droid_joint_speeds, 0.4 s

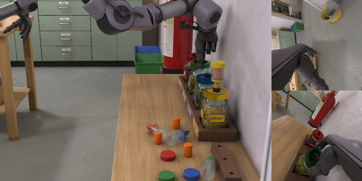R joints 32 21 67 46 -75 -47, 609 -381 149, -1 1 -100, 79 61 0, 66, tips 15 6 125, 24 87 126, 5 87 125, -12 43 56, -28 40 51. L joints -16 15 124 -20 -101 -1, 274 436 180, -48 48 -73, -87 -29 39, 96, tips 15 12 123, 26 -105 124, 5 -106 125, -16 -106 122, -40 -102 103. Torso joints 738. Base. Camera -479 -1228 507, 63 70 -33, 74 -67 0

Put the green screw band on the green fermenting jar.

[-0.35, -0.27, 0.45, -1.21, 0.40, 1.84, 0.47, 0.004, -0.001, 0.001, 0.000, 0.000, 0.000, 0.000, 0.000, 0.000, 0.000, 0.000, 0.000, 0.000, 0.000, 0.000, 0.00, 0.00, 0.00, 0.00, 0.00, 0.00, 0.00, 0.000, 0.000, 0.000, 0.000, 0.000, 0.000, 0.000, 0.000, 0.000, 0.000, 0.000, 0.000, 0.000, 0.000, 0.000, 0.000, 0.000, 0.000, 0.000]
